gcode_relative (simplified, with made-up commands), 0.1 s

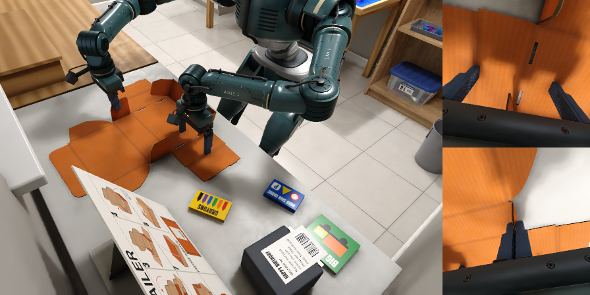R 583 -115 55, -8 2 -100, -1 -100 -1, 2. L 463 122 15, 1 0 -100, -1 -100 0, 110. Base. Camera 861 638 653, -49 -49 -72, -74 67 5

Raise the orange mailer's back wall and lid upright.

T1 G91 G1 X-1.7 Y-0.1 Z1.3 A0.0 B-0.9 C0.1 S0.0
T2 G91 G1 X0.4 Y0.3 Z-0.8
